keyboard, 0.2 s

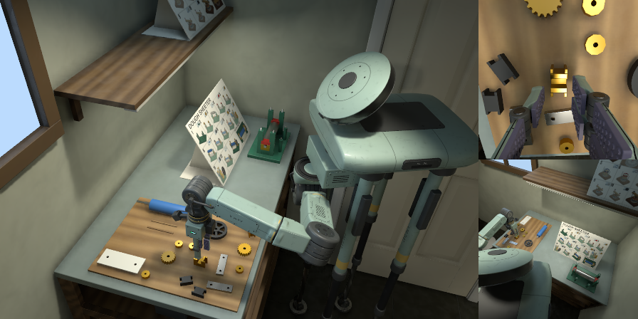R -93 998 831, 0 100 0, 33 0 95, 31. Base. Camera 1082, 2 61 79, 100 -3 0

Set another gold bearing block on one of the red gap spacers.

> a1 f16 w1
